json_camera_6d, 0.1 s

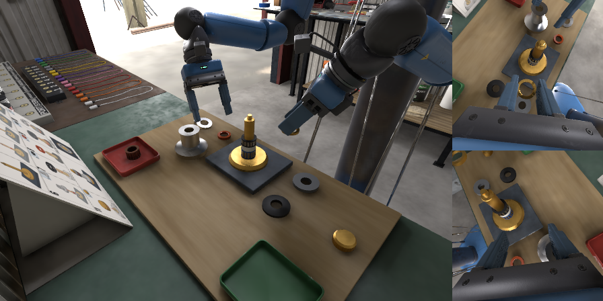R -33 -93 641, 25 97 6, -92 26 -30, 72. L 130 -58 524, -48 52 71, 46 -54 71, 34. Base. Camera 441, -3 -80 -60
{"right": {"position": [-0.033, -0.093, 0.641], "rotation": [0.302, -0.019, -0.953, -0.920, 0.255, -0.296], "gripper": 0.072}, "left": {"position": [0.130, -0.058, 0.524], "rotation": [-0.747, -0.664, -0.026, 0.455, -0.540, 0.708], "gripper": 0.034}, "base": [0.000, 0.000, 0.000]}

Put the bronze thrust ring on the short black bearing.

{"right": {"position": [-0.067, -0.091, 0.649], "rotation": [0.302, -0.014, -0.953, -0.921, 0.253, -0.296], "gripper": 0.072}, "left": {"position": [0.092, -0.084, 0.542], "rotation": [-0.745, -0.666, -0.029, 0.455, -0.540, 0.708], "gripper": 0.026}, "base": [0.000, 0.000, 0.000]}
